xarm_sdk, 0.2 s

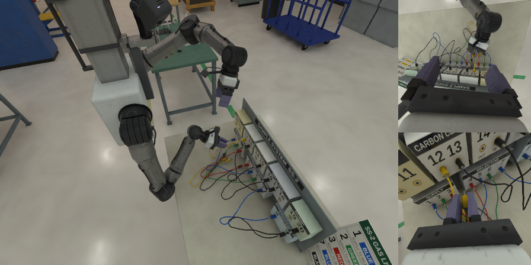R 419 -176 226, 82 -34 -47, -39 -92 0, 15. L 401 -165 524, -34 -21 -92, 17 94 -28, 94. Base. Camera 175 -768 1033, 13 66 -74, 96 -26 -6
right.set_servo_cartesian([418.7, -175.9, 225.5, 179.8, -62.1, -22.5])
right.set_gripper_position(132)
left.set_servo_cartesian([400.9, -165.2, 524.0, -162.9, -16.6, 164.7])
left.set_gripper_position(850)
base.move(0.0, 0.0, 0.0)

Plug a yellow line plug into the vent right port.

right.set_servo_cartesian([439.9, -142.8, 234.5, 179.8, -62.1, -13.0])
right.set_gripper_position(0)
left.set_servo_cartesian([401.0, -165.4, 524.0, -162.9, -16.6, 164.7])
base.move(0.2, 0.0, 0.0)
